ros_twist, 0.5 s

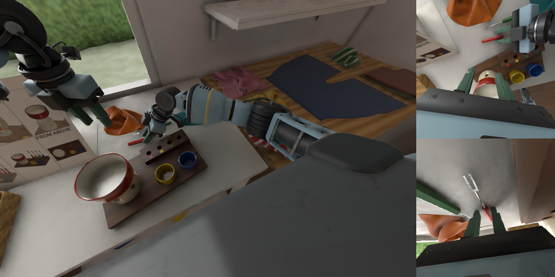R 601 52 16, 8 63 -77, -99 12 -1, 24. L 549 125 199, 0 1 -100, -53 -85 0, 46. Base. Head -26 54. Camera 192 -32 472, 52 -25 -81, -43 -90 0

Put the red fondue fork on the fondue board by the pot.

right_twist: {linear: {x: 0.001, y: 0.000, z: 0.000}, angular: {x: 0.00, y: 0.00, z: 0.00}}
right_gripper: {position: 0.010}
left_twist: {linear: {x: 0.000, y: 0.000, z: 0.000}, angular: {x: 0.00, y: 0.00, z: 0.00}}
left_gripper: {position: 0.046}
cmd_vel: {linear: {x: 0.000, y: 0.000}, angular: {z: 0.000}}
head: {pan: 0.00, tilt: 0.00}
